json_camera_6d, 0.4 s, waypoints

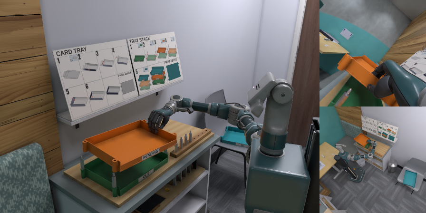R -15 117 1334, -38 89 -25, -38 -40 -83, 5, tips 15 34 124, 21 57 126, 4 50 123, -13 49 121, -27 54 109. Base. Camera 1566, 0 -93 -36
{"arm": {"position": [-0.015, 0.117, 1.334], "rotation": [0.841, 0.220, -0.494, -0.385, -0.400, -0.832], "gripper": 0.005, "thumb": [0.015, 0.034, 0.124], "index": [0.021, 0.057, 0.126], "middle": [0.004, 0.050, 0.123], "ring": [-0.013, 0.049, 0.121], "little": [-0.027, 0.054, 0.109]}, "base": [0.000, 0.000, 0.000]}

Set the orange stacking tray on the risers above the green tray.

{"arm": {"position": [-0.015, 0.115, 1.333], "rotation": [0.834, 0.228, -0.503, -0.386, -0.410, -0.826], "gripper": 0.000, "thumb": [0.016, 0.056, 0.115], "index": [0.020, 0.043, 0.121], "middle": [0.005, 0.048, 0.122], "ring": [-0.013, 0.049, 0.121], "little": [-0.025, 0.051, 0.109]}, "base": [0.027, -0.065, 0.070]}
